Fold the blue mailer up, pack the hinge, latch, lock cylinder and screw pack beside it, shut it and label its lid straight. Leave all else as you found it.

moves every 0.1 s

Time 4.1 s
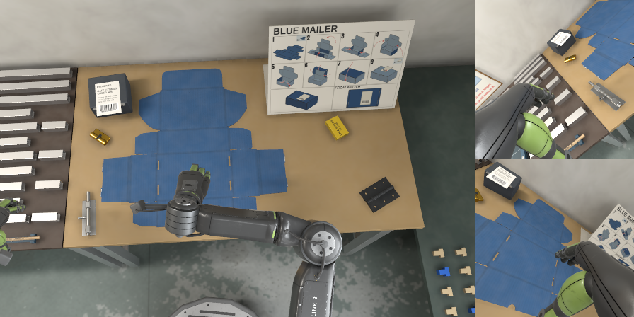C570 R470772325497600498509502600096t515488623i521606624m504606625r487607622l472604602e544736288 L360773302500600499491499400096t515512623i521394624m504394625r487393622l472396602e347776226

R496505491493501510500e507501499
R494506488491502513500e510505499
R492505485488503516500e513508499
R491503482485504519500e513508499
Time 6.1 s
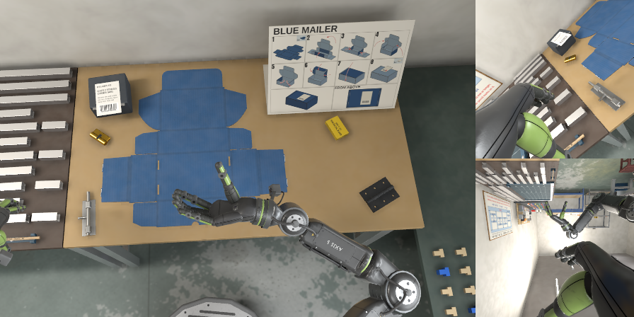C570 R484724321443443559418541460096t515488623i521606624m504606625r487607622l472604602e592760263 L360773302500600499491499400096t515512623i521394624m504394625r487393622l472396602e347777226

R559504532450516530500
R557511525453515529500
R554517518456515528500e516505473
R551523512458514527500
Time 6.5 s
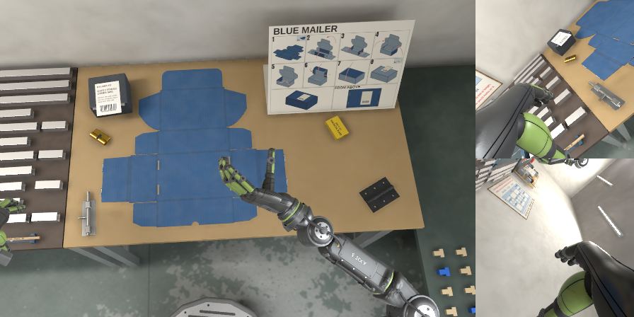C570 R510730334480485597406474477096t515488623i521606624m504606625r487607622l472604602e601762250 L360773302500600499491499400096t515512623i521394624m504394625r487393622l472396602e347777226

R547531506459514525500
R543534499461514524500
R537536492463513522500e510500475
R532537486465513519500e508499477
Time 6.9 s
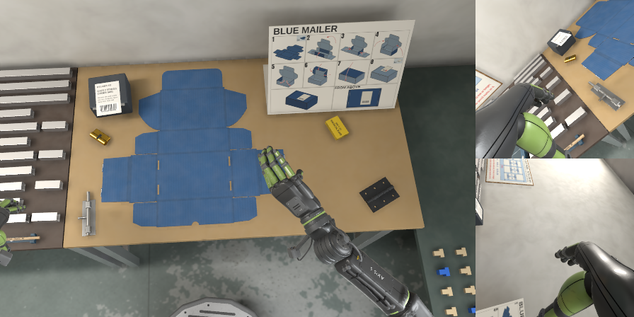C570 R530747334495540592423440522096t515488623i521606624m504606625r487607622l472604602e606762238 L360773302500600499491499400096t515512623i521394624m504394625r487393622l472396602e347777226

R527536481467512517500e508495476
R522533478470512516500e506495479
R518531476472511513500e506496480
R515528476474510511500e504496484
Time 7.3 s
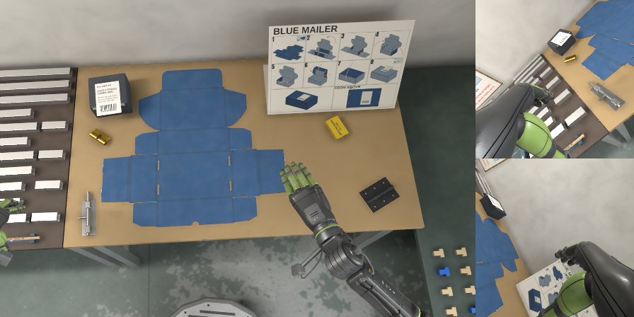C570 R540764324495576565445444562096t515488623i521606624m504606625r487607622l472604602e609760228 L360773302500600499491499400096t515512623i521394624m504394625r487393622l472396602e347777226

R512524476477510510500e503496486
R510520477481509508500
R508516479484507506500
R506512482486505505500
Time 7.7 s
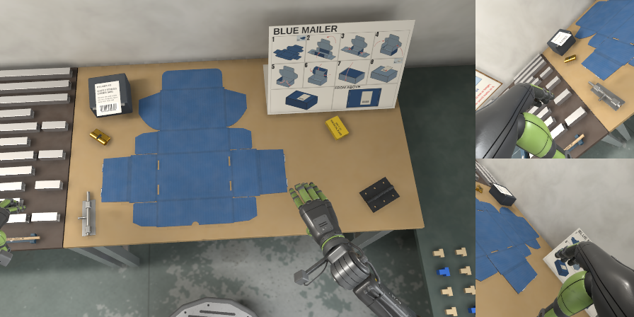C570 R544774313491591540462460583096t515488623i521606624m504606625r487607622l472604602e611758222 L360773302500600499491499400096t515512623i521394624m504394625r487393622l472396602e347777226

R504509486489504503500
R503506491493503502500
R502503495496502501500
R501502498
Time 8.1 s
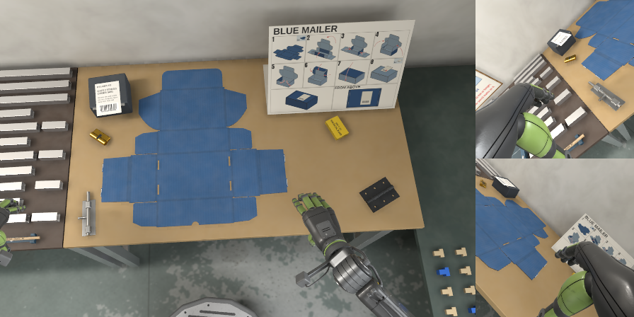C570 R545777308490595529468469589096t515488623i521606624m504606625r487607622l472604602e611757220 L360773302500600499491499400096t515512623i521394624m504394625r487393622l472396602e347777226

hold
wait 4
R501499501
hold
hold
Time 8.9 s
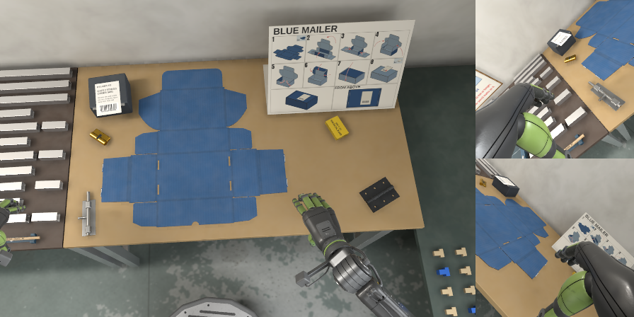C570 R545777308490595529468469589096t515488623i521606624m504606625r487607622l472604602e611757220 L360773302500600499491499400096t515512623i521394624m504394625r487393622l472396602e347777226

hold
hold
Le502505504
Le503508508
Rt500502501i500498501m500498500r500498500l500498501 L501500501t500498501i500502501m500502500r500502500l500502501e503508508
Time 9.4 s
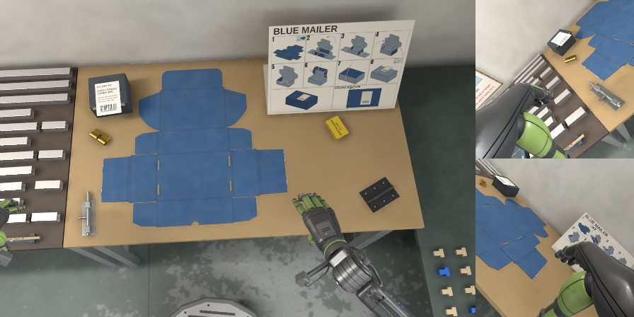C570 R545777308490595529468469589096t515488623i521606624m504606625r487607622l472604602e611757220 L360773302500600499491499400096t515512623i521394624m504394625r487393622l472396602e347778228

R497505514498500500500t500512501i500488501m500488500r500488500l500491505 L504513511503508499500t500489501i500512501m500512500r500512500l500509505e506515505
R492513534494500498500t500511501m500488500r500488500 L509529525507519498500m500512500r500512500l500508504
R488520547492500497500t500513500i500488500m500488500r500489500l501493503 L514537537508523498500t500487500i500512500m500512500r500512500l501507503
R488520550492501497500t500512500i500489500m500488500r500488500l501489503 L518534542506521499500t500488500i500511500m500512500r500512500l501511503e505510512
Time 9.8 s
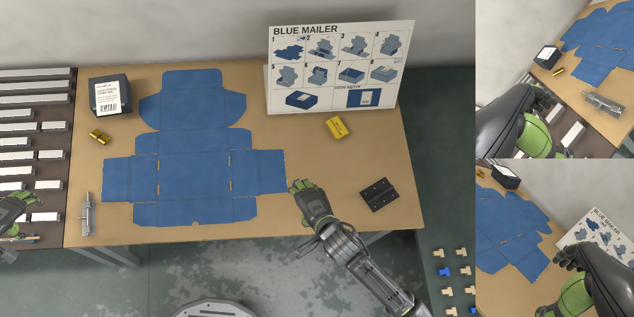C570 R541784323492598520467478592073t515503624i521590626m504592625r488592622l473593608e607764237 L365786314504600507465508407073t515498624i521410626m504408625r488408622l473408608e350785230

R489518546493501497500t500513500i500488500m500488500r500488500l500488502 L522526542503517501500t500487500i500512500m500512500r500512500l500512502e502497520
R490516540494501498500t500506500i500495500m500490500r500490500l499496500 L525518540500513502500t500493500i500505500m500510500r500510500l499503500e499485525
R492514537494501498500t500505500i500496500m500495500r500495500 L525513538499510502500t500495500i500504500m500505500r500505500l499499499e502485531
R493514535494501498500t500504500m500499500l500499499 L525511536498507502500t500496500m500501500l500501499e511498539
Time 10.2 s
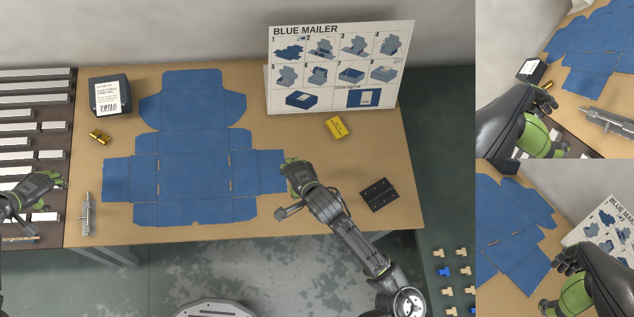C570 R537791340496599509468490594053t515513624i521581626m504580625r488581622l472585609e596768256 L375794331502600505448506415053t515488624i521419626m504420625r488419622l472415609e351781241

R492513535495501498500t500499500i500499500m500499500r500499500l500499500 L526509537497506502500t499500500i500501500m500501500r500501500l500501500e521509546
R491515538495500497500t500504500i500497500m500497500l500498500 L528510540497507502500t500495500i500503500m500503500l500502500e528509552
R490517543494500497500t501513498i500492499m500495499 L532511545496508503500t501486498i500508499m500505499l500501500
R489518544494501498500t500504500i500498500m500499500 L534512548496509504500t501500500i500501500m499500500
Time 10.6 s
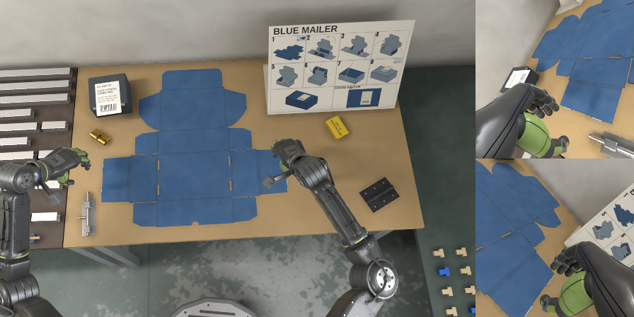C570 R533799358500600499468501595040t516521624i521575625m504577625r488580622l472582609e582769271 L388800350499600499438498421039t516478624i521425625m504423625r488420622l473418609e363783264

R490518543494501498500t500496500i500502500m500502500l500499500 L535512548496509504500t500505500m500498500
R492518537495501498500 L531514542496508504500
R493518528496501498500 L525516534497506503500
R496519517 L517518523499504502500
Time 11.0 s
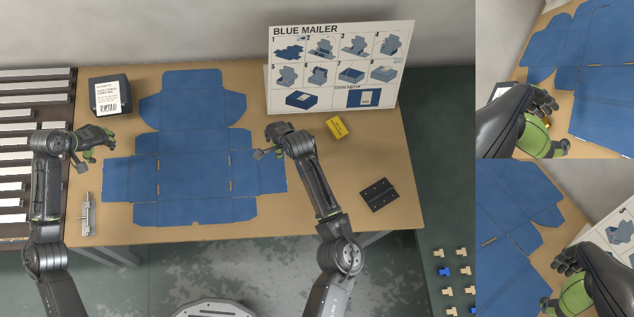C570 R529808373502599490469510595050t515515624i521579625m504579625r488580622l472582609e563767283 L400807368493599493430490429050t515486624i521421626m504421625r488420622l473418609e381778284

R499519508500500499500 L510521512500502501500
R501515502 L505517505
R500506500 L501508501
hold
